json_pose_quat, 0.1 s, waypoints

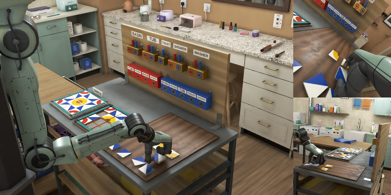R 449 -248 29, 2 0 -100, 95 -31 2, 25, tips 22 26 129, 22 86 130, 8 53 85, -13 48 75. Base. Camera -563 -786 893, 78 44 -45, 48 -88 -4
{"arm": {"position": [0.449, -0.248, 0.029], "rotation": [0.008, 0.808, 0.588, 0.008], "gripper": 0.025, "thumb": [0.022, 0.026, 0.129], "index": [0.022, 0.086, 0.130], "middle": [0.008, 0.053, 0.085], "ring": [-0.013, 0.048, 0.075]}, "base": [0.000, 0.000, 0.000]}

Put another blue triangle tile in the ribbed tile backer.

{"arm": {"position": [0.499, -0.130, 0.049], "rotation": [0.008, 0.808, 0.589, 0.008], "gripper": 0.010, "thumb": [0.022, 0.035, 0.127], "index": [0.023, 0.078, 0.128], "middle": [0.008, 0.053, 0.077], "ring": [-0.013, 0.050, 0.068]}, "base": [0.000, 0.000, 0.001]}
